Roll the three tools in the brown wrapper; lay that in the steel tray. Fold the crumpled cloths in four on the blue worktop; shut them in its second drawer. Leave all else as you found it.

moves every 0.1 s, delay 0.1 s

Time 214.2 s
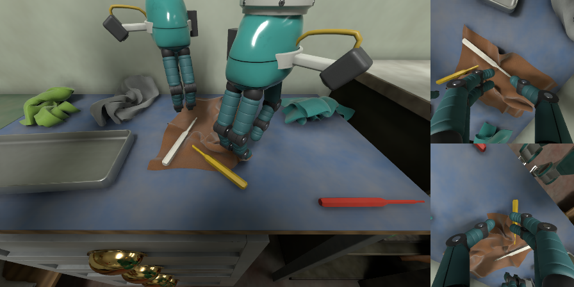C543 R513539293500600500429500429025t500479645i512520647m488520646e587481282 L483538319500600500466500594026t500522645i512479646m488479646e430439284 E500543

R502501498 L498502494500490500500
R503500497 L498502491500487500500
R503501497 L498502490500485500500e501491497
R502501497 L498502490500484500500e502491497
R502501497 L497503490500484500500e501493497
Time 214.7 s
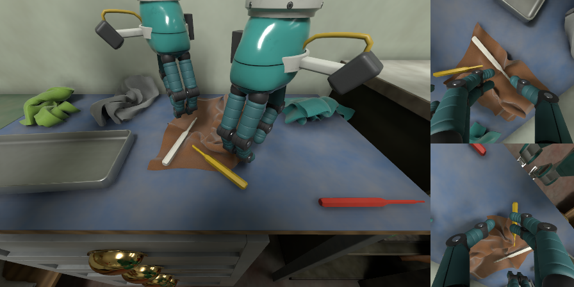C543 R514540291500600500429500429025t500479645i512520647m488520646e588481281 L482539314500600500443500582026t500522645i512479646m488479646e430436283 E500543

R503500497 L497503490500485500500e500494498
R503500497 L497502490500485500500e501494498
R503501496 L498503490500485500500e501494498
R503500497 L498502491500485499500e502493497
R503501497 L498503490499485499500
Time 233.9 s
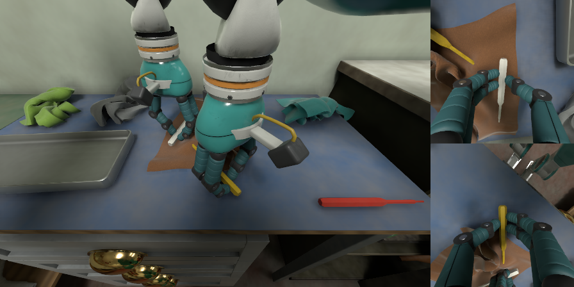C543 R505553285500600501423501437008t500488645i512514647m488513647e580491281 L479555315500600501404499528008t500513645i512488646m488487646e432445286 E500543

R505499495
R505499494
R505499494
R506499494
R506499493
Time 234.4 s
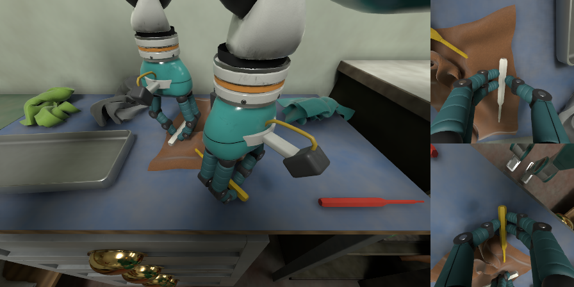C543 R508553283500600501423501437008t500488645i512514647m488513647e582490280 L479555315500600501404500528008t500513645i512487646m488487647e432445286 E500543

R506500492
R506500492
R507500492499500500500
R507500492
R507501492
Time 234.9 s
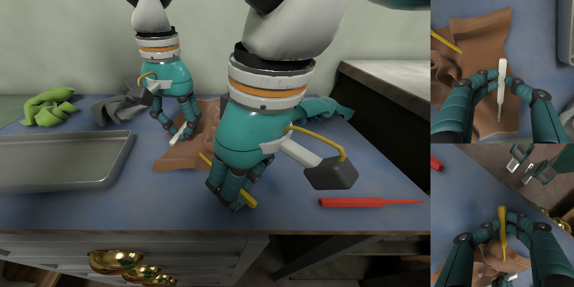C543 R510552280500600501422500437006t500490645i512513647m488512646e585490280 L480555315500600500404500528008t500512645i512487647m488487647e432445286 E500543

R506501492t500506497i500494497m500494498
R506502492t500500501i500498499m500499500
R506503492t500499501i500499500
R506502493i500501501
R506501494
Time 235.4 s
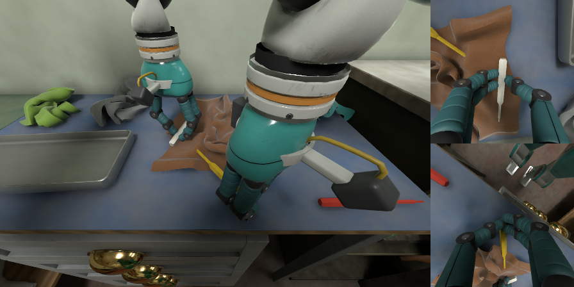C543 R513552276500600501423500437000t500494643i512507645m488509645e587490279 L479555315500600500404500528008t500512645i512487646m488487647e432445286 E500543

R504501496t500501500
R502500497t500502500i500499500m500498500
Rt500499502i500500502m500500502
R501500500t500500502i500498502m500498502
Ri500497501m500497501
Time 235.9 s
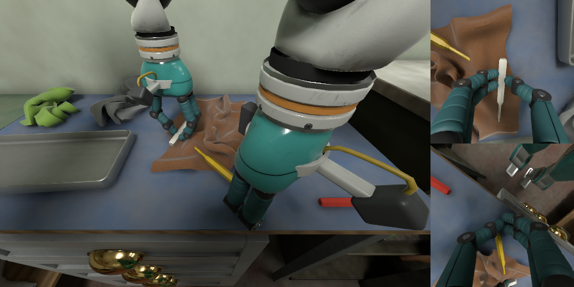C543 R515552274500600500423500437000t500494645i512508646m488508646e589491278 L479555315500600501404500528008t500512645i512487646m488487647e432445286 E500543

Rt500502499i500498499m500498499
Rt500508496i500494497m500494497
Rt500512494i500491496m500491496
Rt500509496i500493497m500493497
Rt500501500i500499500m500499500 L500500500500500500500
hold
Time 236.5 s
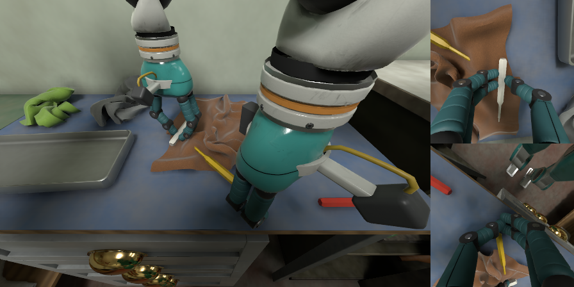C543 R515552274500600500423500437000t500497644i512504646m488504646e589491278 L479555315500600501404500528008t500512645i512487646m488487647e432445286 E500543

hold
hold
hold
hold
hold
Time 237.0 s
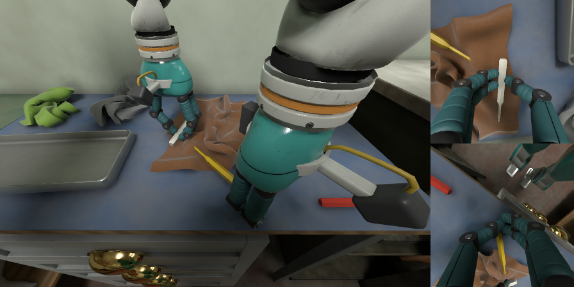C543 R515552274500600500423500437000t500496645i512505646m488505646e589491278 L479555315500600501404500528008t500512645i512487646m488487647e432445286 E500543

hold
hold
hold
hold
hold
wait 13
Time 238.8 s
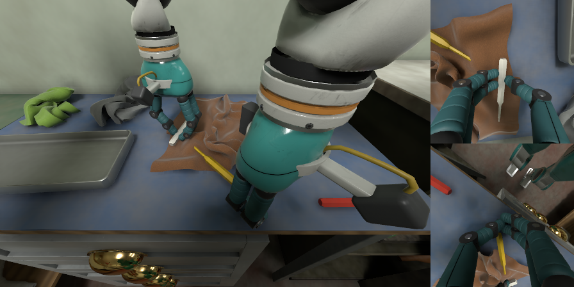C543 R515552274500600500423500437000t500496645i512505646m488505646e589491278 L479555315500600501404500528008t500512645i512487646m488487647e432445286 E500543

hold
hold
hold
hold
hold
hold
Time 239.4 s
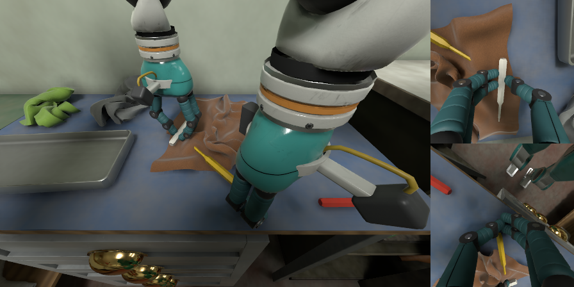C543 R515552274500600500423500437000t500496645i512505646m488505646e589491278 L479555315500600501404500528008t500512645i512487646m488487647e432445286 E500543

hold
hold
hold
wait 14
R499498501t500501499i500500499m500500499
R498496502t500493500i500506500m500506500
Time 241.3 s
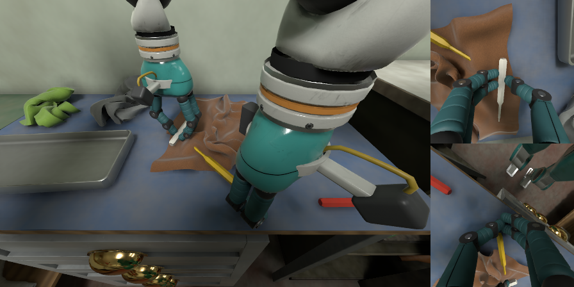C543 R515552274500600500423500437000t500496645i512505646m488505646e589491278 L479555315500600501404500528008t500512645i512487646m488487647e432445286 E500543

R497494504t500485501i500513501m500513501
R496492506t500482501i500515501m500515501
R495491506
R494492506t500494500
R494494507
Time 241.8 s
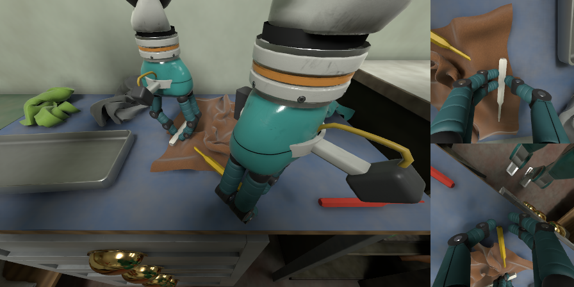C543 R513548276500600500423500437025t500478645i512520647m488520647e587488279 L479555315500600501404500528008t500512645i512487646m488487647e432445286 E500543

R494495507
R494497508
R493498509
R493499509
R492499508
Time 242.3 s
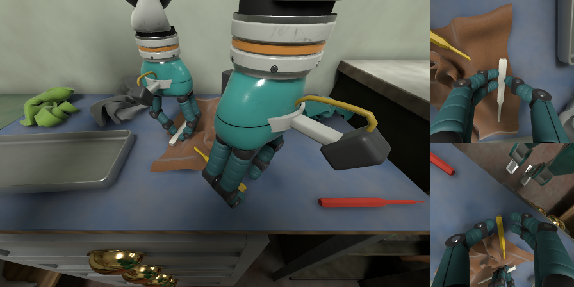C543 R510546280500600500423500437027t500477645i512521647m488521647e584487281 L479555315500600501404500528008t500512645i512487646m488487647e432445286 E500543

R492499508
R492499509
R493500509
R493500508
R494500507
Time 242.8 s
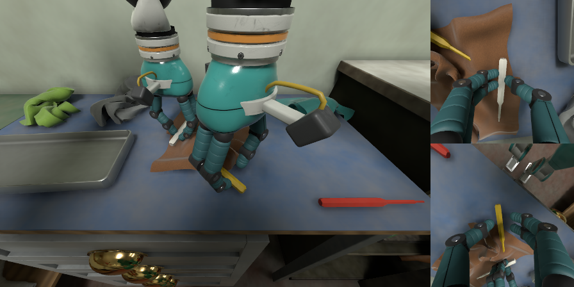C543 R506546285500600500423500437027t500477645i512521647m488521647e580486282 L479555315500600501404500528008t500512645i512487646m488487647e432445286 E500543

R496500505
R498500502
hold
hold
R501502501
R502504501500499500500
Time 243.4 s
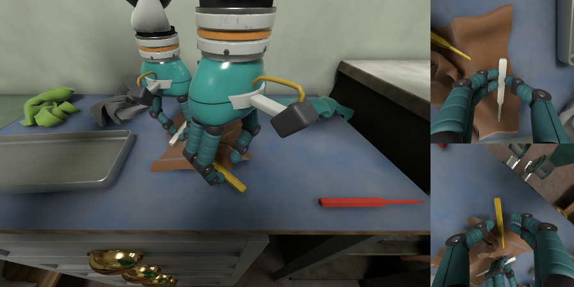C543 R504546287500600500423500437027t500477645i512521647m488521647e578486283 L479555315500600501404500528008t500512645i512487646m488487647e432445286 E500543

R503506501500497500500
R503508501500496500500 L500501500
R503509501500496500500
R503510501500497500500
R502510501 L500502500
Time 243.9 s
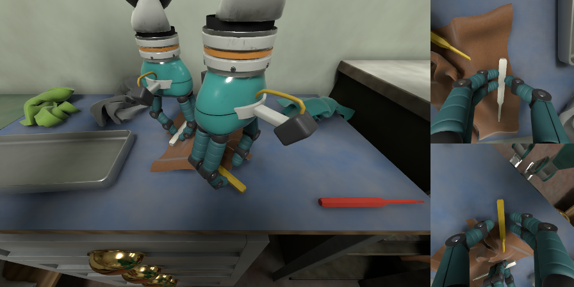C543 R505549287500600500426500433027t500477645i512521647m488521647e580488282 L479555315500600501404500528008t500512645i512487646m488487647e432445286 E500543

R501509500
R500507500
R499506500
hold
Ri500501500m500501500
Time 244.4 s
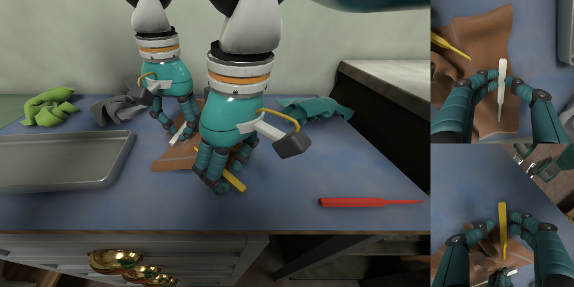C543 R506554288500600500427500432026t500478645i512521646m488521646e580490281 L479555315500600501404500528008t500512645i512487646m488487647e432445286 E500543

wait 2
Ri500502500
Rm500502500
Rt500505500i500496500m500496500
hold
Rt500505500
R500501500t500506500i500495500m500495500
Ri500495500m500495500
Rt500506499i500495500m500495500
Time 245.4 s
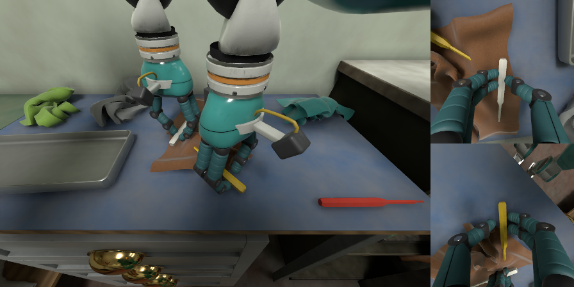C543 R506553288500600501427501432019t500480646i512517646m488516646e580490281 L479555315500600501404500528008t500512645i512487646m488487647e432445286 E500543

Rt500507499i500495500m500495500
Rt500507499i500495500m500495500
Rt500501499i500498500m500500499
Rt500514494i500491496m500490496
Rt500524488i500483492m500482492
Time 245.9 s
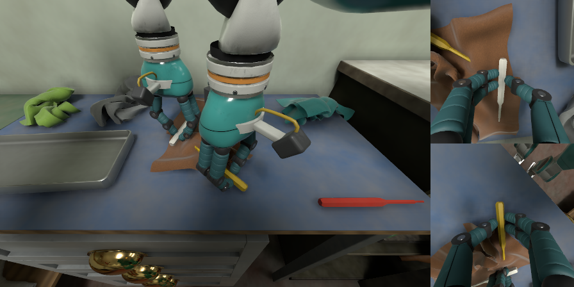C543 R506553288500600501427501432011t500484646i512511647m488512647e580490281 L479555315500600501404500528008t500512645i512487646m488487647e432445286 E500543

Rt500531483i500477488m500477489
Ri500478489
hold
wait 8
R502500498
R503500497
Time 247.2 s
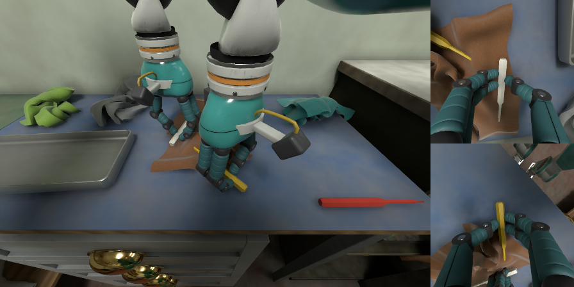C543 R506554288500600500427500432007t500486645i512510646m488511646e580490281 L479555315500600501404500528008t500512645i512487646m488487647e432445286 E500543

R504500496
R504500496
R504500497
R503500497
R502500498
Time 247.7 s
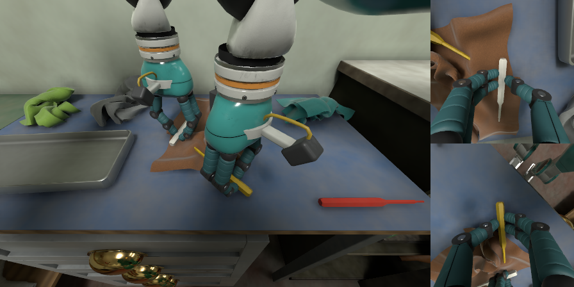C543 R508554286500600500427500432007t500486645i512510646m488511646e582490280 L479555315500600501404500528008t500512645i512487646m488487647e432445286 E500543

hold
hold
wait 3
R501500498
R503500496
R504500496
